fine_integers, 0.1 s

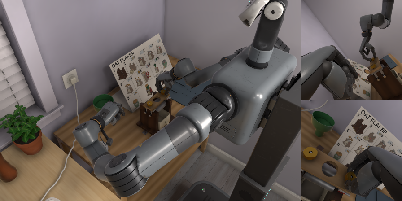R 463 -42 191, -1 1 -100, 100 1 -1, 17, tips 16 30 123, 25 64 124, 6 64 124, -14 43 56. L 459 241 246, 16 -65 -74, -18 72 -67, 0, tips 23 -44 80, 24 -48 124, 6 -44 75, -13 -40 67. Base. Camera -179 725 1090, 50 -52 -69, -72 -69 0
46263,-4234,19107,-22016,-22269,-9,1737,1640,3023,12257,2506,6399,12413,560,6421,12378,-1361,4330,5607,45885,24064,24552,-3512,28345,-10905,0,2328,-4418,8035,2353,-4776,12405,560,-4386,7482,-1311,-4032,6679,0,0,0

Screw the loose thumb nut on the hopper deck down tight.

46348,-4167,19095,-24462,-19687,117,287,2040,5623,11257,2410,5028,12003,560,5169,11881,-1341,4338,5603,45930,24091,24513,-3517,28345,-10915,0,2334,-4469,7998,2355,-4687,12382,560,-4333,7513,-1303,-3978,6627,-4,-1,3
